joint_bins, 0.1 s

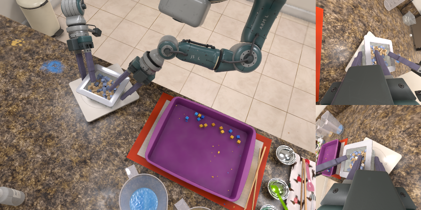R joints 63 73 -99 105 -95 11 -145, 394 -221 986, 57 48 -67, 3 -82 -56, 38. L joints 44 10 -75 94 18 -58 94, 394 -103 988, 54 -49 -68, 2 -81 59, 38. Torso joints 685. Camera 703 163 1633, -45 -17 -88, -45 89 5

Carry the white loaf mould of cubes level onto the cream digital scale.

128 128 128 128 128 128 128 121 128 128 128 128 128 128 128 121 128
